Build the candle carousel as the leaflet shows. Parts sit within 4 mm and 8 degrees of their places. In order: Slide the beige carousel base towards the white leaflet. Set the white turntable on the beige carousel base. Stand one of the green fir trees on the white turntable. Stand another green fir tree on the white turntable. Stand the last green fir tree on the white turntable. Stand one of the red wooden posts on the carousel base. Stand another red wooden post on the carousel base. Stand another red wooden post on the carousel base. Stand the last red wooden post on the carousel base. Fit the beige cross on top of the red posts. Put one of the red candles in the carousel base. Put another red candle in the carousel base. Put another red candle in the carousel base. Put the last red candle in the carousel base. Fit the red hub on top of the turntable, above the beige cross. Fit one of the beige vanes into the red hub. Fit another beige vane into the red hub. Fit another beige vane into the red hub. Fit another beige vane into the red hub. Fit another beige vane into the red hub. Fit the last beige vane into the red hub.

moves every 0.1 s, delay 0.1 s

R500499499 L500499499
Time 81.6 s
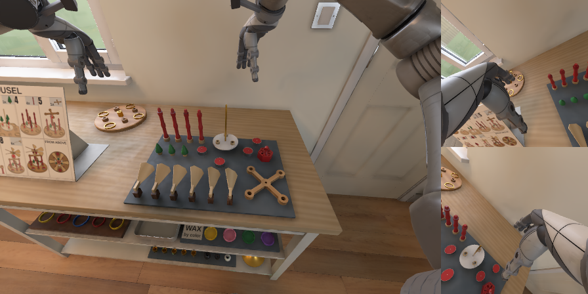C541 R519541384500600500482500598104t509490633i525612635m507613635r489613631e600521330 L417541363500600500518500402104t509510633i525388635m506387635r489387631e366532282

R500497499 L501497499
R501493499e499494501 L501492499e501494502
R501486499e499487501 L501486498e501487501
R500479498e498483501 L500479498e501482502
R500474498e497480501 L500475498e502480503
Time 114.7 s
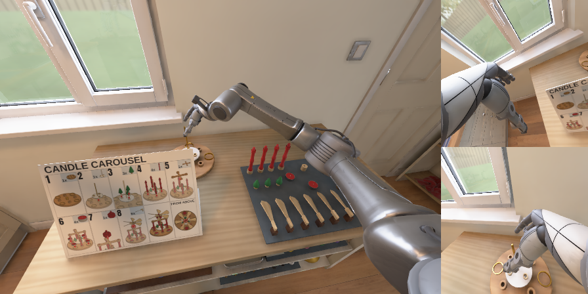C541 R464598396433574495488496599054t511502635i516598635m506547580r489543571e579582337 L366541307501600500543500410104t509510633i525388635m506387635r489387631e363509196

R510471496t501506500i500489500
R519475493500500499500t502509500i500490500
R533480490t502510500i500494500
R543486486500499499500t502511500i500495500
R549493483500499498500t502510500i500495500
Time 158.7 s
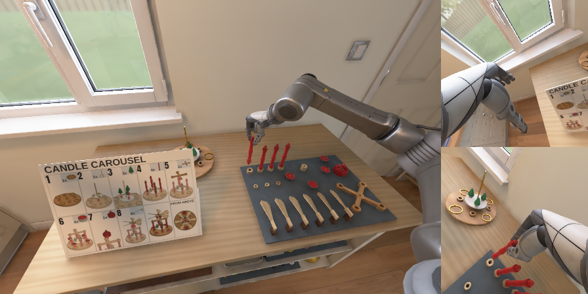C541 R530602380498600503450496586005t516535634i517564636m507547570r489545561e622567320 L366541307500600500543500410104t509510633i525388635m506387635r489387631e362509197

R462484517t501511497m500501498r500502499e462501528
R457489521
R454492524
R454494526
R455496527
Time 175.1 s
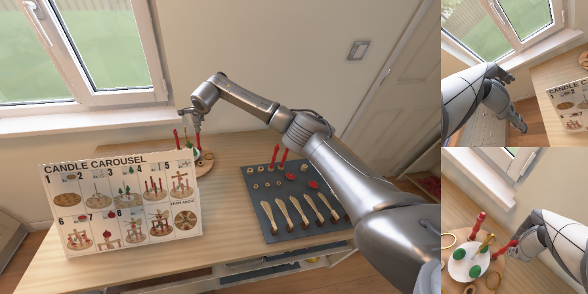C541 R473612410499600504466496594006t516535634i517565636m507548568r489547560e560570343 L367541307501600500543500410104t509510633i525388635m506387635r489387631e363509196

hold
R502499499
Rt501508498i501491497
Rt500503499i500497499
Rt500499500i500501500
hold
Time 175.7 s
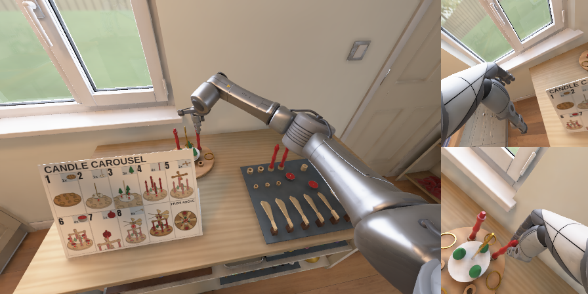C541 R473613410499600504466496594006t516534634i517565636m507548568r489547560e560570343 L367541307501600500543500410104t509510633i525388635m506387635r489387631e363509196

Ri500501500
Rt500499500i500501500
Rt500497500i500503500
Rt499494500i499507500m500499503r500499503
Ri499506499m500499505r500499505
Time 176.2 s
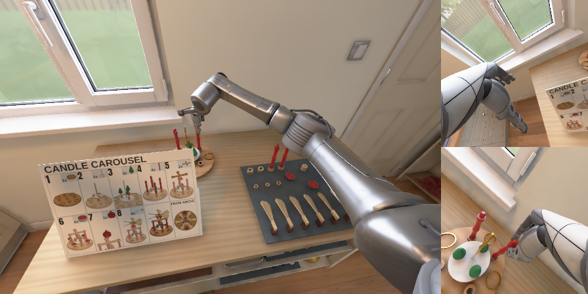C541 R473613410499600504466496594010t516532634i517567636m507548568r489547560e560570343 L367541307501600500543500410104t509510633i525388635m506387635r489387631e363509196

Rt500498500m500497506r500499507
Rm499500507r500499506
Rt500501500i500499500r500499505
Ri500499500m500501504r500499504
R501495499
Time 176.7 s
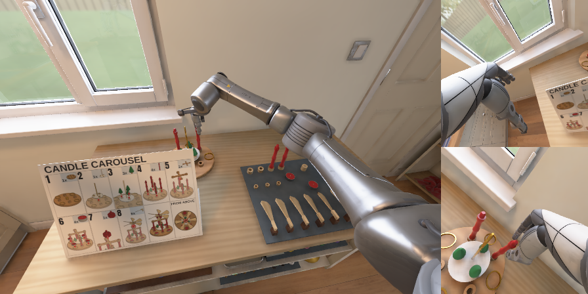C541 R473613410499600504466496594016t515528634i516574635m507547577r489544569e560570343 L367541307501600500543500410104t509510633i525388635m506387635r489387631e363509196

R501490499m500500502
R501482499m500500502
R502474499
R505470497
R510469495
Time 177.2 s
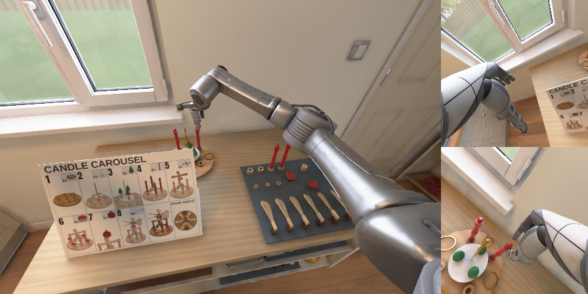C541 R473606410499600504466495594015t515529634i516573635m507546580r489544571e561566344 L367541307501600500543500410104t509510633i525388635m506387635r489387631e363509196

R521474491e517493500
R534481486e531500497
R544489481
R550494479
R552498478
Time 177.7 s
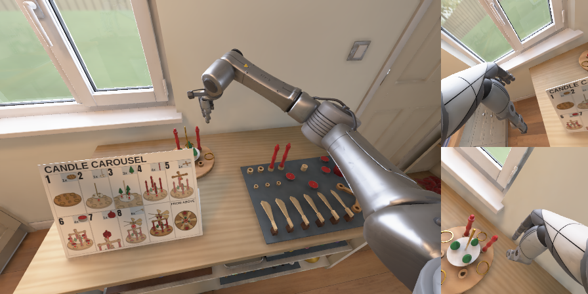C541 R487594404499600505466495594015t515529634i516573635m507546580r489544571e575562343 L367541307501600500543500410104t509510633i525388635m506387635r489387631e363509196

R552499479
R553501481e547504481
R554502483e546504478
R555502483e545502475
R555502483
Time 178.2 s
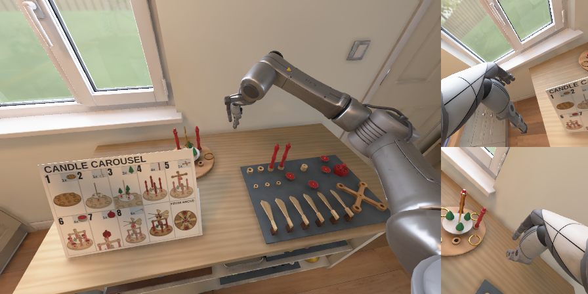C541 R515594395499600505466495594015t515529634i516573635m507546580r489544571e603563333 L366540307501600500543500410104t509510633i525388635m506387635r489387631e363509196

R554503483
R554504483
R553508484
R549513485
R541517488499500500500
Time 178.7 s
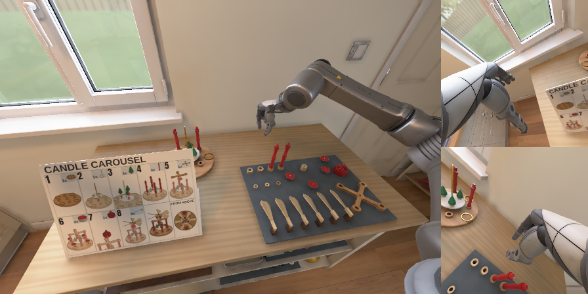C541 R544596386499600505466495594015t515529634i516573635m507546580r489544571e627561316 L366541307501600500543500410104t509510633i525388635m506387635r489387631e363509197

R531520491
R519516495
R509510497
R503504498
hold
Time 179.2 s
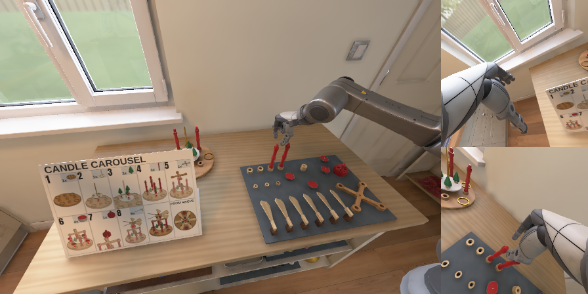C541 R558605383499600504466496594015t515529634i516573635m507546580r489544571e637561304 L366541307501600500543500410104t509510633i525388635m506387635r489387631e362509197

R500499499
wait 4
R499499499
hold
hold
hold
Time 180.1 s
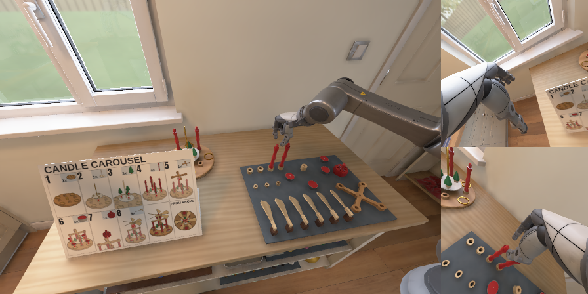C541 R558605383499600504466496594015t515529634i516573635m507546580r489544571e637561304 L366541307501600500543500410104t509510633i525388635m506387635r489387631e363509197

R500503499t500499500i500501500
R500507500
R501512500
R501516499
R500517499
R500515499
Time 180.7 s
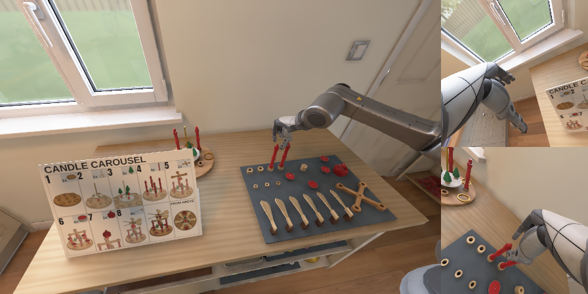C541 R558610383499600504466496594017t515528634i516574635m507547580r489544571e637563304 L366541307501600500543500410104t509510633i525388635m506387635r489387631e363509197

R500510499
R500505499
hold
hold
hold
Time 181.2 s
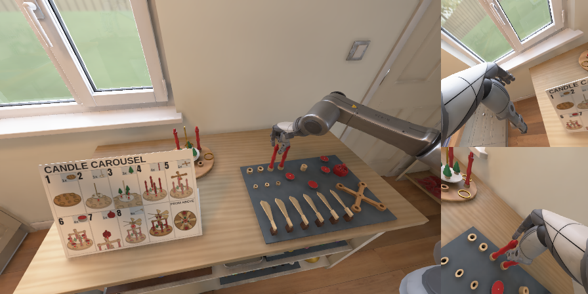C541 R558615383499600504466496594017t515528634i516574635m507547580r489544571e636566304 L366541307501600500543500410104t509510633i525388635m506387635r489387631e363509197

Rt501503500i500497500
Rt501505500i500496500
Ri500496500
Rt501504500i500496500
Rt500503500i500496500
Rt500503500i500495500
Rt500503500i500495500
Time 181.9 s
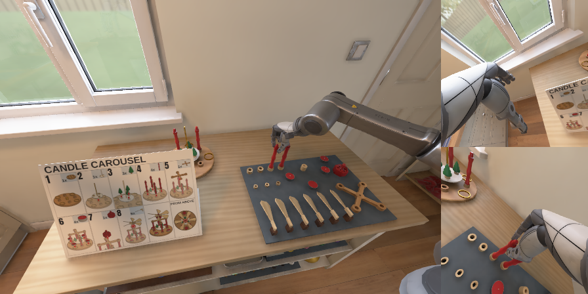C541 R558615383499600504466496594008t516534634i517568635m507547580r489544571e636566304 L366541307501600500543500410104t509510633i525388635m506387635r489387631e362509197

Rt500501500i500499500
Rt500505498i501495498m500500499r500500499
Rt501509497i502491497m500500497r500500497
Rt501511497i502490497m500500496
Rt501511497r500500497
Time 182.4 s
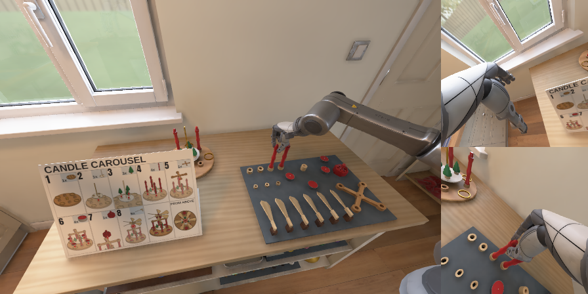C541 R558615383499600504466496594005t516535634i517565635m507547579r489544570e636566304 L366541307501600500543500410104t509510633i525388635m506387635r489387631e362509197

R500498499t501511497i501490497m500500497r500500497
R500496499t501510497m500500497r500500497
R500492499t501510497m500500497r500500497
R500487499t501510497m500500497r500501497
R500481499
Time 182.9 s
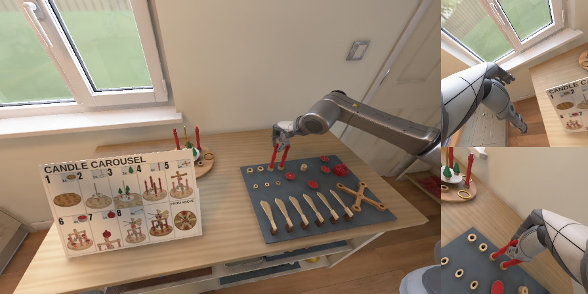C541 R558614383499600504466496594005t516536634i517565635m507547574r489544565e636565304 L366541307501600500543500410104t509510633i525388635m506387635r489387631e362509197

R499476499500499500500t501510497m500500497r500501497
R494474500500498500500
R487475501500497500500t501510497m500501497r500501498
R478478502500496500500
R469482503500494500500e481506523
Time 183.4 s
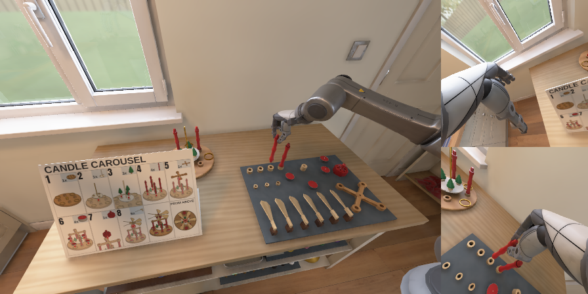C541 R555602383499600504463496593005t516536634i517565635m507547570r489546561e635561307 L366541307500600500543500410104t509510633i525388635m506387635r489387631e362509197

R461488503500493500500
R455494503500493500500
R451497503500493500500
R449499502500493501500
R448501502501494501500
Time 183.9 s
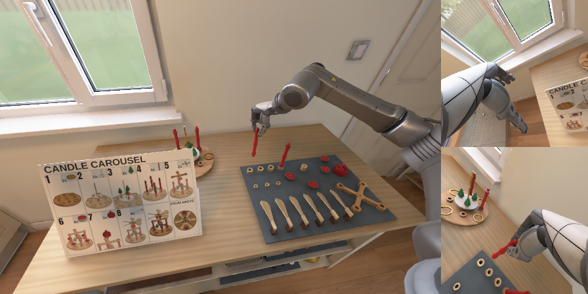C541 R533597385499600503452496588005t516536634i517565635m507548568r489546560e621564321 L366540307500600500543500410104t509510633i525388635m506387635r489387631e363509197

R448501501501494500500
R449502501501495500500
R448502500500495501500
R449504500500495501500e458509519
R451507500501495500500e458510516
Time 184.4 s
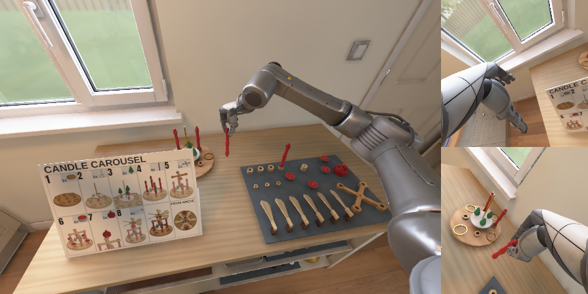C541 R504598386498600503443496582005t516536634i517565635m507548568r489546560e600567334 L366541307500600500543500410104t509510633i525388635m506387635r489387631e363509197

R456509500501496500500
R462511499501496501500
R471512499501497501500
R479511499501498501500
R487509499
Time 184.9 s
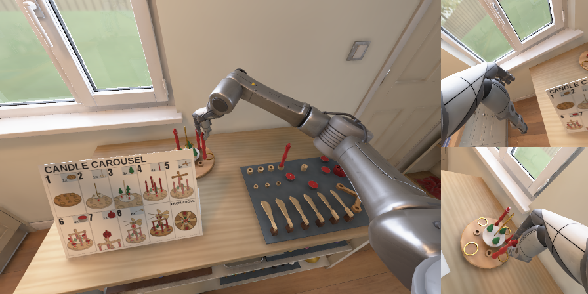C541 R481604386498600503436496577005t516536634i517565635m507548568r489546560e581571340 L366541307501600500543500410104t509510633i525388635m506387635r489387631e363509196

R494507499500499500500
R499504499
hold
hold
hold
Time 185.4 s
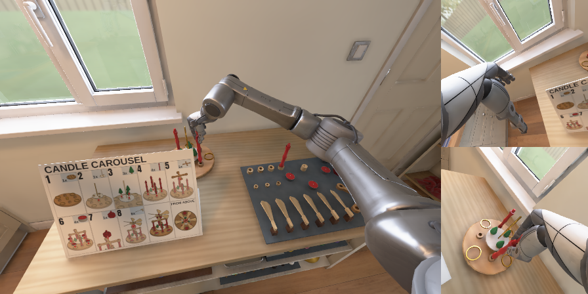C541 R477607386498600503435496576005t516536634i517565635m507548568r489546560e577572341 L366541307501600500543500410104t509510633i525388635m506387635r489387631e363509196

R501499500
hold
R501500499
R501501499
R501503500
R501504500
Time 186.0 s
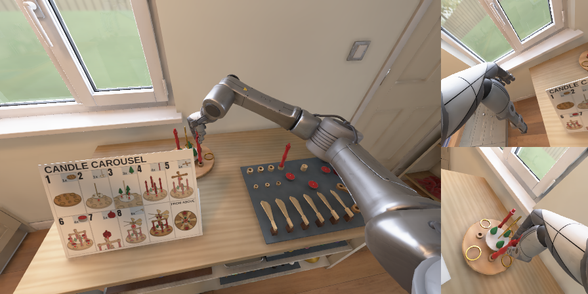C541 R477608386498600503435496576005t516536634i517565635m507548568r489546560e577572341 L366541307501600500543500410104t509510633i525388635m506387635r489387631e363509196

R501506500
R502507499
R502506498
R502505498
R502504499
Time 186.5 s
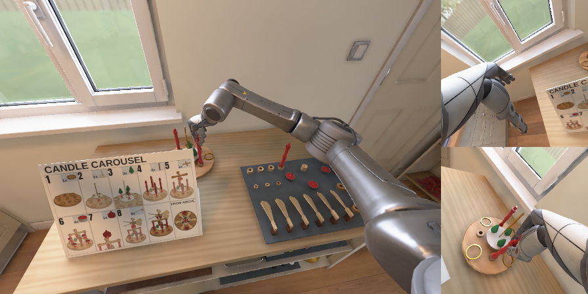C541 R477611386498600503435496576005t516536634i517565635m507548568r489546560e578574340 L366541307501600500543500410104t509510633i525388635m506387635r489387631e363509196

R502502499
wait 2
R501499499
hold
Rt501505499i501495499
Rt500499500i500499500
Ri500501500
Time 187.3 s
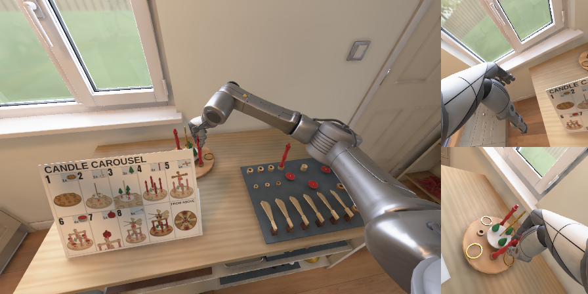C541 R477613386498600503435496576005t516536634i517566635m507548568r489546560e578575340 L366541307501600500543500410104t509510633i525388635m506387635r489387631e363509196

hold
Rt500500499i500501500
Rt500499500i500501500
Rt499495500i499505500
Rt499496500i499504499
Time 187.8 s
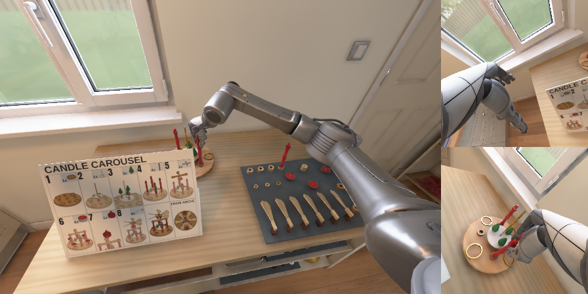C541 R477613386498600503435496576008t516534633i517568636m507548568r489546560e578575340 L366541307501600500543500410104t509510633i525388635m506387635r489387631e363509196

Ri500503500m500500502r500499504
Rt500499500m499499508r500499506
R501497499i500501500r500499506
R501493499m500500503r500499506
R501486499t500499501m500500502r500499505e498497501
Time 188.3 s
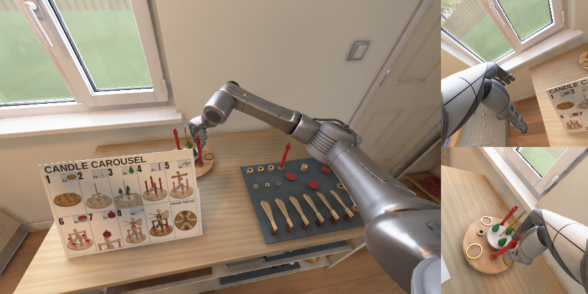C541 R477612386498600503435496576014t515529634i517573635m507547575r489545567e578575340 L366541307501600500543500410104t509510633i525388635m506387635r489387631e363509196

R501478499m500500502
R504472499500501500500
R509468499500502500500m500500502
R519470498500503501500m500500502
R532477499500506501500m500500502
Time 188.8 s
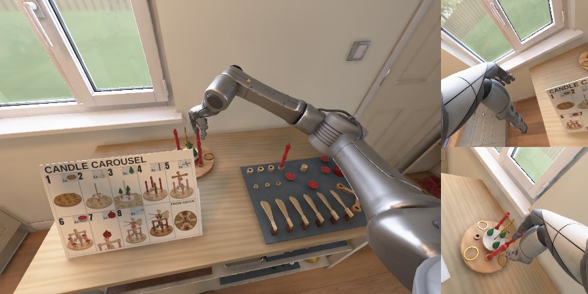C541 R480599386498600503437496577015t515528635i516573635m507546578r489544571e579569341 L366541307501600500543500410104t509510633i525388635m506387635r489387631e363509196

R544485500500508500500m500501502e531494492
R552491500500509500500e536497488
R556496500499509500500e541497484
R558499500499509500500e541498481
R558501499500509500500e541499478
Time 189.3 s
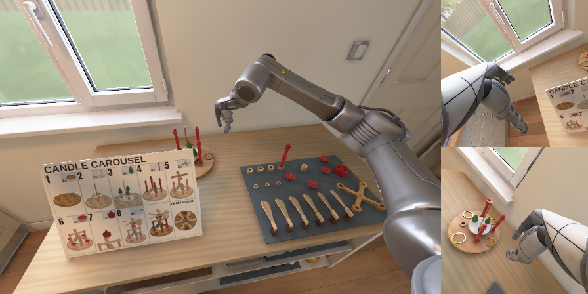C541 R505593386497600504450495586016t515528635i516573635m507547580r489544571e597565336 L366541307501600500543500410104t509510633i525388635m506387635r489387631e363509197

R557502498500509500500e539499476
R557503498500509499500
R558503498500508499500
R558503498499508500500
R557504497499509500500
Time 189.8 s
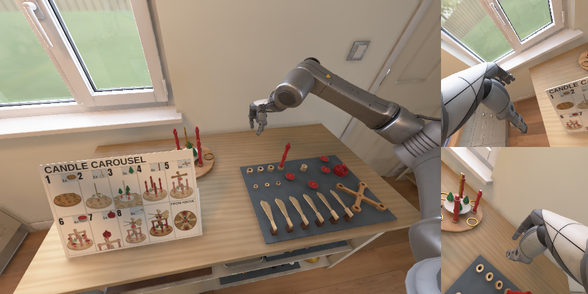C541 R537595386498600505465495593016t515528635i516573635m507547580r489544571e620563322 L366541307501600500543500410104t509510633i525388635m506387635r489387631e363509197

R556506497500509500500
R554510497500508500500
R548514496500507500500
R539518496500506500500
R526518497500505499500
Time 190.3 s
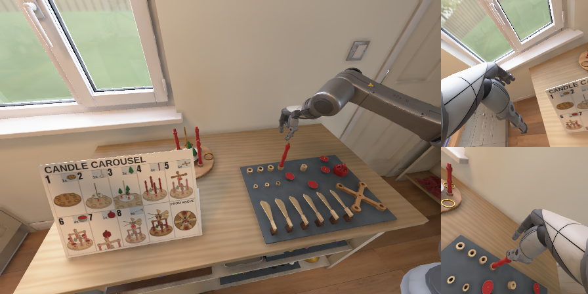C541 R565601386498600505479495598016t515528635i516573635m507547580r489544571e637558304 L366541307501600500543500410104t509510633i525388635m506387635r489387631e362509197

R514514498
R505508498500501500500
hold
hold
hold
R500502499t500499499i500501500
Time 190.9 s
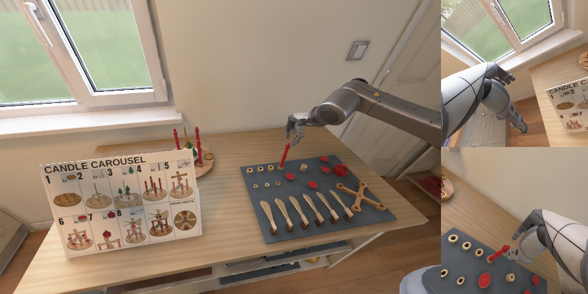C541 R570606385498600505483495598016t515528635i516573635m507547580r489544571e640558299 L366541307501600500543500410104t509510633i525388635m506387635r489387631e362509197

R500506499
R500511500500500499500t500499500
R500515500
R500515499
R500513499
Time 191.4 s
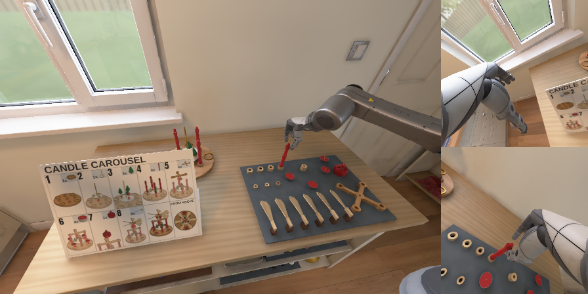C541 R570612385499600504482496598017t515527634i517574635m507547580r489544571e640560299 L366541307501600500543500410104t509510633i525388635m506387635r489387631e362509197

R500509499
R500504499
R500501499
hold
hold
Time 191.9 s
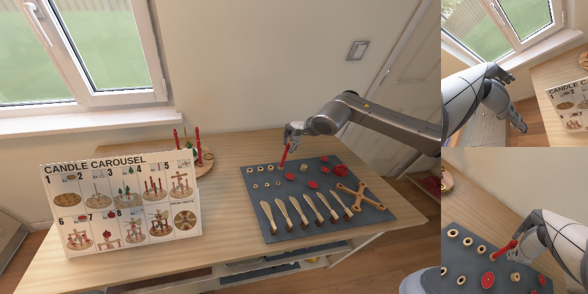C541 R570616385499600504482495598017t515527634i517574635m507547580r489544571e640563299 L366541307501600500543500410104t509510633i525388635m506387635r489387631e362509197

hold
Rt501504500i500497500
Rt501506500i500496500
Ri500496500
Rt501504500i500496500
Rt501504500i500496500
Rt501504500i500496500
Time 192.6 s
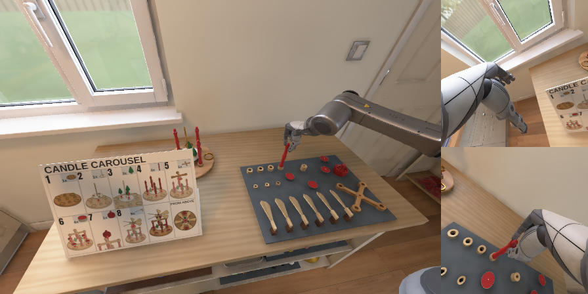C541 R570615385499600504482495598010t516533634i517570635m507547580r489544571e640563299 L366541307501600500543500410104t509510633i525388635m506387635r489387631e362509197

Rt500502500i500495500
Rt500503499i500496499
Rt500508497i501493497m500500497r500500498
Rt501512496i502490496r500500497
R501498499t501511497m500500496r500500497
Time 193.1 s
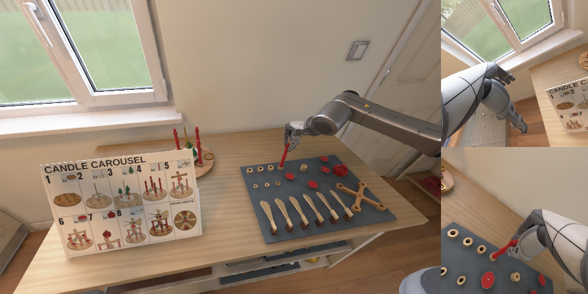C541 R570615385499600505482495598006t516535634i517566635m507548579r489544571e640563299 L366541307501600500543500410104t509510633i525388635m506387635r489387631e362509197

R501496499t501511497m500500497r500500497
R500491499t500510497m500500497r500500497
R500486499t500510497m500500497r500500497
R499481499t500510497m500500497r500500497
R497476498500499500500t501510497m500500497r500501497
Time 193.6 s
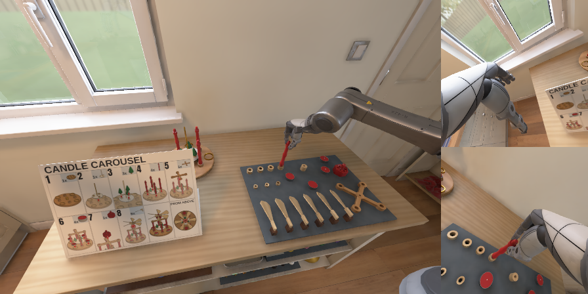C541 R570612385499600505483495598005t516536634i517566635m507548574r489544565e640561299 L366541307501600500543500410104t509510633i525388635m506387635r489387631e362509197

R492473498t501510497m500500497r500501497
R486474497499498500500t501510497m500500497
R477476497500496500500t501510497m500500497r500501498
R469480496500495500500t501510497m500501498
R461486494500494500500t501510497r499502499e483508523
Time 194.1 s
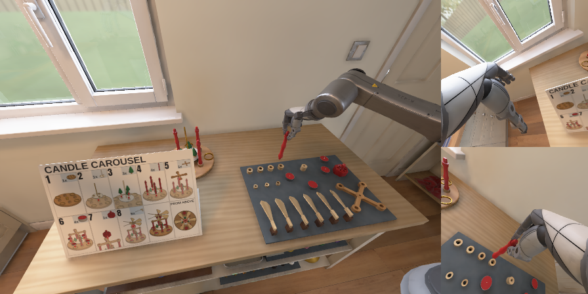C541 R564599384499600504479496598005t516536634i517566635m507548569r489545561e638557303 L366541307500600500543500410104t509510633i525388635m506387635r489387631e362509197

R453491493500493500500t501510497e477513528
R449495493500493500500t501510497e474511530
R448498493500493500500t501510497e470509531
R448499492500493500500t501510497e468510530
R447500492500493500500t501510497
